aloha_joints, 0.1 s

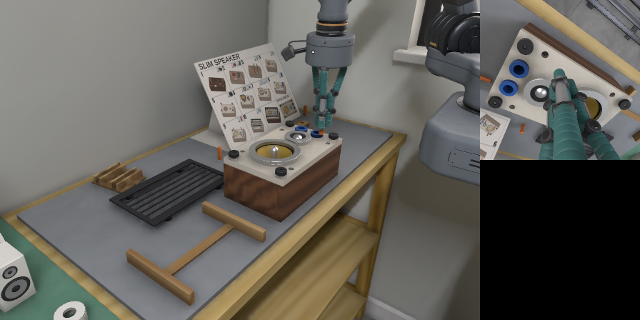R joints 40 -81 15 127 -12 45 135, 388 81 184, 0 -1 -100, -97 26 0, 10. Torso joints 857. Base. Camera 23 861 524, 55 -70 -47, -79 -62 0
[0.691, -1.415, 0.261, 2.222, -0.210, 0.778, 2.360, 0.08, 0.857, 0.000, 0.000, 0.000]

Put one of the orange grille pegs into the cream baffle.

[0.580, -1.425, 0.311, 2.146, -0.212, 0.797, 2.152, 0.00, 0.857, 0.000, 0.000, 0.000]
